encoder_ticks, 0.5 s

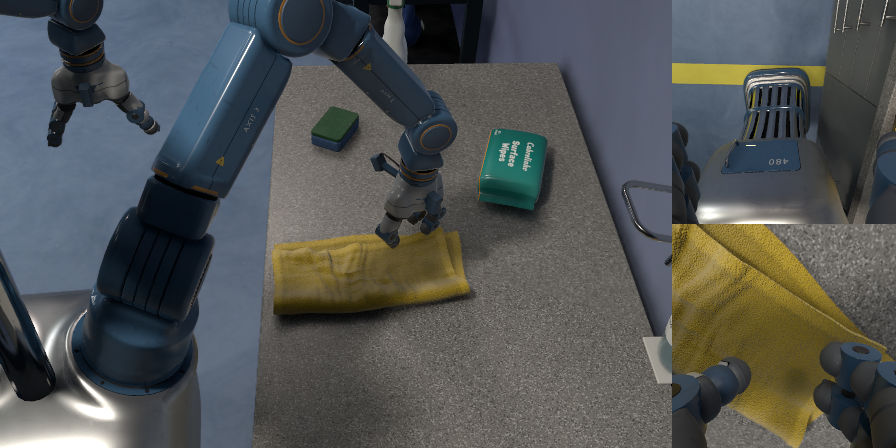R joints 16 35 -53 105 31 42 -28, 279 -530 84, 1 8 -100, 60 -80 -6, 42, tips 0 -33 116, 16 32 117, -15 32 118. L joints -49 32 -13 104 -11 58 134, 373 -64 260, 0 0 -100, 0 -100 0, 115, tips 0 72 116, 15 -71 117, -15 -71 117. Torso joints 287. Camera -643 -330 1036, 70 -6 -71, -10 -100 -1
2230,2441,1450,3243,2396,2521,1729,42,0,-33,116,16,32,117,-15,32,118,1485,2406,1899,3233,1927,2707,3575,115,0,72,116,15,-71,117,-15,-71,117,287

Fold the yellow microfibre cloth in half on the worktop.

2157,2361,1509,3384,2274,2376,1518,42,0,-33,116,16,31,117,-15,32,118,1485,2406,1899,3233,1927,2706,3575,115,0,72,116,15,-71,117,-15,-71,117,287
